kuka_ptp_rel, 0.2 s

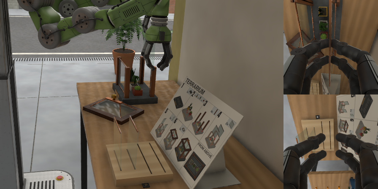R joints 35 30 76 13 106 163 72, 515 -496 351, 0 0 -100, 100 0 0, 17, tips 19 -17 147, 18 17 147, -18 17 147, -18 -17 146. L joints -10 60 41 9 115 155 -54, 653 92 359, -10 -1 -99, 99 3 -10, 0, tips 18 5 145, 18 -7 146, -18 -7 146, -18 5 146. Torso joints 773. Base. Camera 166 -1593 672, 25 90 -36, 97 -24 6

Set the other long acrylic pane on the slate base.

R: GRIP(17.8)
L: PTP_REL {A1 0.03, A2 -0.19, A3 0.27, A4 -0.07, A5 -0.03, A6 0.04, A7 -0.06}
